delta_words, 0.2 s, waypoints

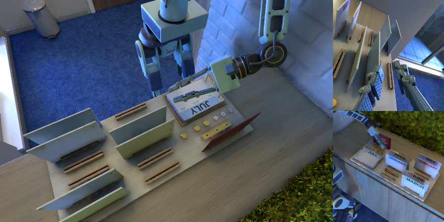R 48 461 325, -89 43 -17, -43 -65 62, 26. Base. Camera 687, 2 87 49, 100 -3 0

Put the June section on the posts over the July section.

R left 51 up 12 near 16 tipnear 8 cw 1 tipright 4 B500500500
